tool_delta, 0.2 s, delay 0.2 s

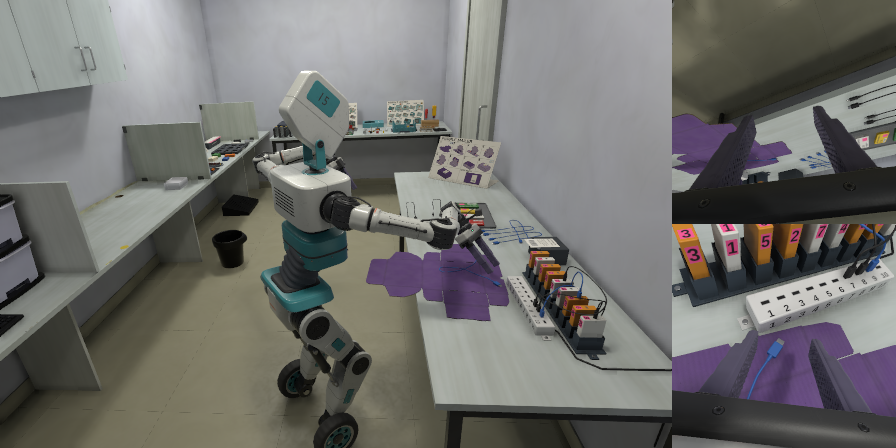R 546 780 1294, 53 71 -46, -61 -6 -79, 62. L 40 648 1881, 53 82 -24, 41 0 91, 70. Base. Camera 860, -2 40 91, 100 6 0

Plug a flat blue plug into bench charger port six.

R491498504499501510500 L500500500 B500500500
